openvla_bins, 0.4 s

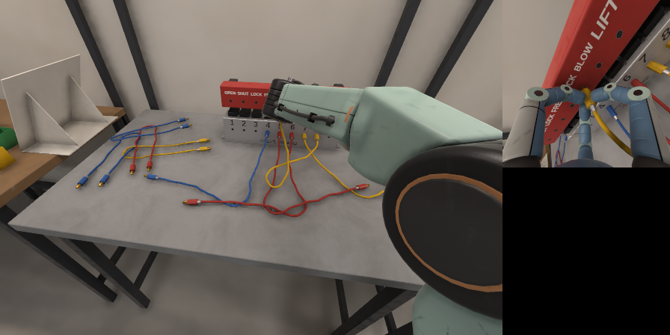R 99 -201 666, 13 -26 96, -6 96 27, 12, tips 0 -10 129, 13 8 130, -14 6 131. Base. Camera 1318, 0 -75 -66

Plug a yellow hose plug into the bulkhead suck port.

128 128 128 128 128 128 0 128 129 127 127 127 126 129 127 126 128 128 128
